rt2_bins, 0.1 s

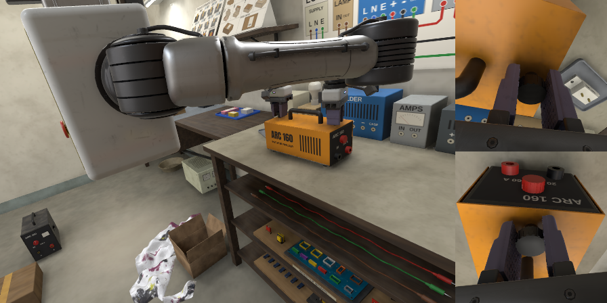R 612 -138 146, 0 0 -100, -94 -33 0, 25. L 598 97 147, 0 0 -100, -16 99 0, 25. Base. Camera -65 -604 395, 46 81 -37, 83 -54 -16

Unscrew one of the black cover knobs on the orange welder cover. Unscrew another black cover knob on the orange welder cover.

0 128 128 128 128 128 172 255 128 128 128 128 128 172 255 128 128 128
